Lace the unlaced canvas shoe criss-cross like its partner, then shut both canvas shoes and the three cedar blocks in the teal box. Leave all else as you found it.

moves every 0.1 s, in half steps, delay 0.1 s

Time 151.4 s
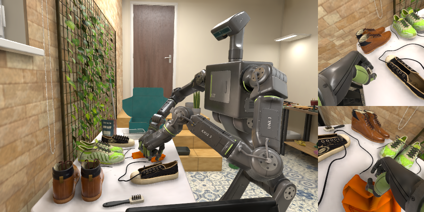C508 R480607525517594470413500451007t518531606i518563608m506543574r490540566l479539559e531525606 L491577441498597526600500508006t515468624i516439626m506456575r490460566l479461560e577562394

R486496487502458501500
R486496485500456500500
R486496485499454502500e482538471
R483496482499448502500
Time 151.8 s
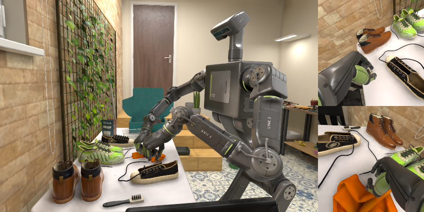C508 R477607523526594477432501427007t518531606i518563608m506543574r490540566l479539559e523525602 L491577441498597526600500508006t515468624i516439626m506456575r490460566l479461560e577562394

R479500480500434500500
R473496474499422502500
R474496472499416502500
R479496476502428501500
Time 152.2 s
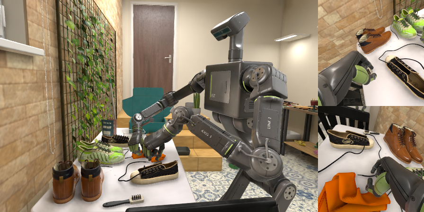C508 R472607519533594490472500404007t518531606i518563608m506543574r490540566l479539559e515535589 L491577441498597526600500508006t515468624i516439626m506456575r490460566l479461560e577562394

R491496489502462501500
hold
hold
hold
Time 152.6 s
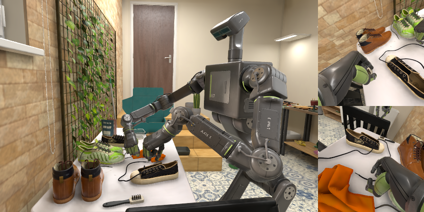C508 R469606516534594501505499400007t518531606i518563608m506543574r490540566l479539559e507537577 L491577441498596526600500508006t515468624i516439626m506456575r490460566l479461560e577562394

hold
hold
R501500498 L501500498
R501500498
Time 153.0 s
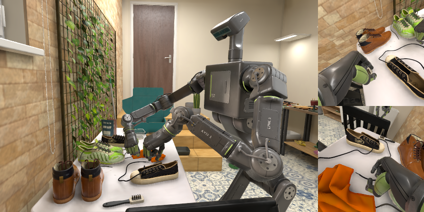C508 R469607516534594501505500400007t518531606i518563608m506543574r490540566l479539559e507537577 L491577441498597526600500508006t515468624i516439626m506456575r490460566l479461560e577562394

hold
hold
R501520496
R503540492
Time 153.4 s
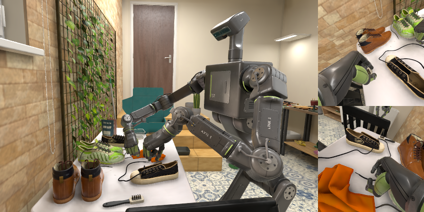C508 R469607516534594501505500400007t518531606i518563608m506543574r490540566l479539559e507537577 L491577441498596526600500508006t515468624i516439626m506456575r490460566l479461560e577562394

R503540492
R501530496
R501524498
R503520499
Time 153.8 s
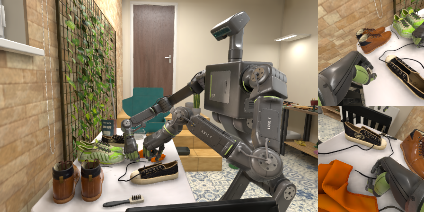C508 R469615515534594501505500400007t518531606i518563608m506543574r490540566l479539559e507541572 L491577441498596526600500508006t515468624i516439626m506456575r490460566l479461560e577562394

R503510499
hold
Rt499504501i500496501
hold
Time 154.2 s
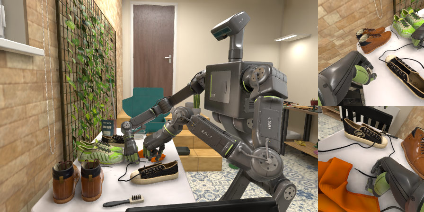C508 R469617515534594501505500400007t518531606i518563607m506543574r490540566l479539559e507542571 L491577441498596526600500508006t515468624i516439626m506456575r490460566l479461560e577562394

Ri500496501 L500498500
Rt499503500i500495500
Ri500495500
Rt500497500i501495500
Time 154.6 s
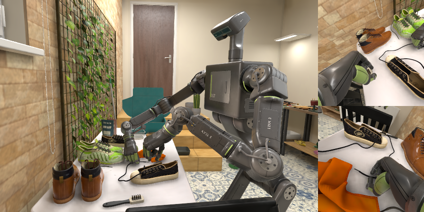C508 R469617515534594501505500400001t518535606i518558608m506543574r490540566l479539559e507542571 L491577441498596526600500508006t515468624i516439626m506456575r490460566l479461560e577562394

Ri501496501
Ri500496500
Ri500496500
Rt499498501i500496500
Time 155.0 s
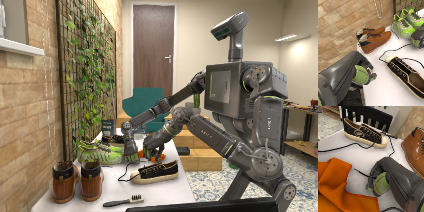C508 R469617514534594501505499400000t518534605i519552607m506543574r490540566l479539559e507542571 L491577441498596526600500508006t515468624i516439626m506456575r490460566l479461560e577562394

Ri500499501
Rt500501501i500499500m500500499r500500499
Rt500504499i501497498m500500497r500500497l500500498
Rt500506498i501495497
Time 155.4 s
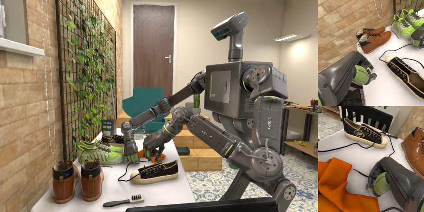C508 R469617514534594501505500400000t518534605i520549607m506543574r490540566l479539559e507542571 L491577441498596526600500508006t515468624i516439626m506456575r490460566l479461560e577562394

Rt500506499m500500497r500500497l501500497
Ri501494497m500500497r500500497
Rt500506498m500500497r500500497l501501498
Rm500500497r500500497l500500498
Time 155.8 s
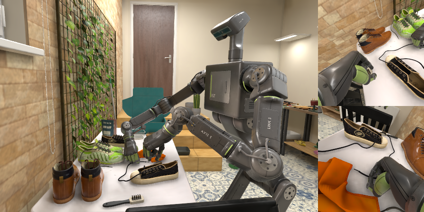C508 R469617515534594501505499400000t518536605i519549607m507544570r490540563l479539556e507542571 L491577441498596526600500508006t515468624i516439626m506456575r490460566l479461560e577562394

Rm500500497r500500497l500500498
R504488501m500500497l500500498
R504460501i501494496m500500497r500501497l500501498e495478521
R502438494496510505500m500500497l500501498
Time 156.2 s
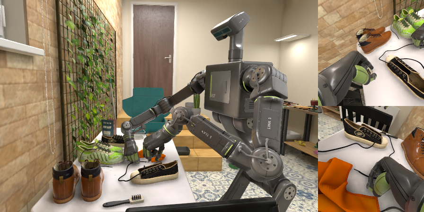C508 R469617515534594501505500400000t518536606i519549608m507544567r490540559l479540554e507542571 L491577441498596526600500508006t515468624i516439626m506456575r490460566l479461560e577562394

R504430482489530513500t500503499i500496497m500501498
R507432468482550523500t499504499i499495497r500501499l500501499
R506434458476566532500i499496497m500501500r500502500l500501500
R507444456475562530500i501495496 L500502506501496498500
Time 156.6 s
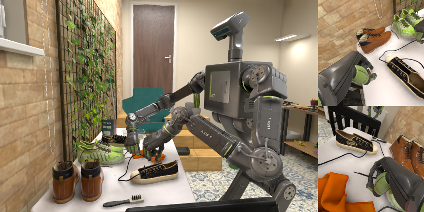C508 R469603511523597489485493401000t518536606i520549608m507544564r490541557l478541552e513536586 L491577441498596526600500508006t515468624i516439626m506456575r490460566l479461560e577562394

R506460464480546521500t500505498i500494496 L493510515506488496500
R501478471489532515500t500506497r499500499 L486516523508482494500
R501484473489526513500t500505498m500500499r499500499l500500499 L485518525508480494500
R506484470489524513500t500503499i498499499m499500500 L487516525508482494500
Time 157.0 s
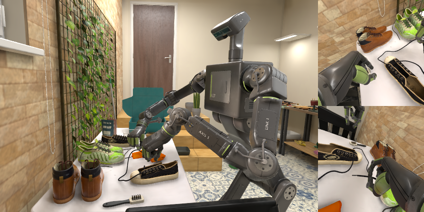C508 R468595503499596473454475415000t518537606i522547606m507545564r490543557l478542552e520532595 L490579444498596529599497516006t515468624i516439626m506456575r490460566l479461560e575564398

R507484468491526514500i498498499m500500501r500500501l501500501 L489518526508480494500
R503490461492530516500t501504499i499497498r500500501e564602467 L488522530508478494500
R496500454493536521500t501505498i499499498m501500500r500501500l501500500e585630438 L486530535509478492500
R494506456497538522500t501506497i499498497m500500499l500500499e589624418 L483534537511476493500
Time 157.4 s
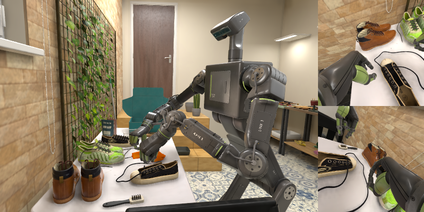C508 R468592495483593468442464427000t517537606i521548607m506545564r490542557l478542552e528544593 L486584450498594535595491530006t515468624i516439626m506456575r490460566l479461560e572567406

R496510461499530516500t501506497 L479540542513472492500e486508542
R501518466499516508500t501505498i500497498m500500498r500500498l500500499 L478546545514468490500e477500530
R502516475501506504500t500501500i500499500m500500499r500500499 L483534532508478494500e480498516
Ri501500500m500499502r500499501l501499501 L494512513503490499500e492500506
